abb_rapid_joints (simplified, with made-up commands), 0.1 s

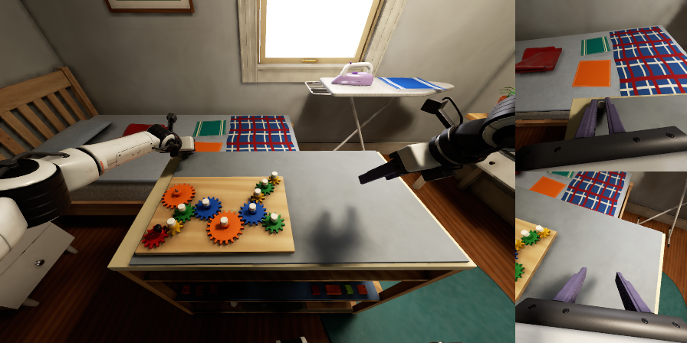R joints 117 88 -109 126 -101 72 34, 451 -370 155, 48 4 -87, 10 -100 0, 69. L joints 83 17 -106 38 -106 33 37, 807 237 28, 70 0 -71, 0 -100 0, 20. Torso joints 317. Base. Camera 152 -9 490, 73 -8 -68, -10 -99 0
T_ROB_R: MoveAbsJ [116.7,87.8,-108.6,125.9,-100.6,71.7,34.5], v10, fine, tool0;
T_ROB_R: g_MoveTo 69.5;
T_ROB_L: MoveAbsJ [82.6,17.4,-106.1,37.7,-105.8,33.3,36.7], v10, fine, tool0;
T_ROB_L: g_MoveTo 19.7;
Set_torso [317.0];
Set_base [0.0,0.0,0.0];

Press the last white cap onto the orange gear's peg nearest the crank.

T_ROB_L: g_MoveTo 0.0;
